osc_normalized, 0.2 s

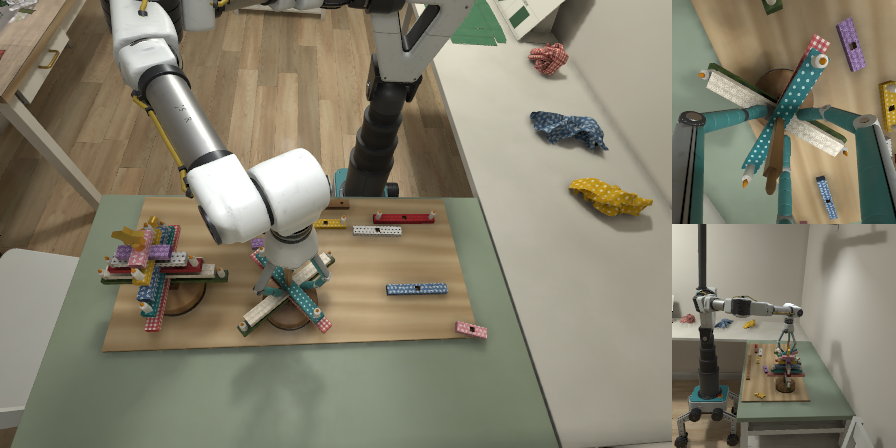R 588 -285 129, 2 -2 -100, -65 76 -2, 40, tips 0 -31 199, 20 13 198, -20 13 198. Base. Camera 823 -270 740, -51 11 -85, 6 99 9

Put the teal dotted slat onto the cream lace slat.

[-0.003, 0.008, -0.001, 0.000, 0.000, 0.000, 0.51, 0.000, 0.017, 0.003, 0.001, -0.001, 0.008, 0.000, 0.000, 0.000, 0.000, 0.000, 0.000]
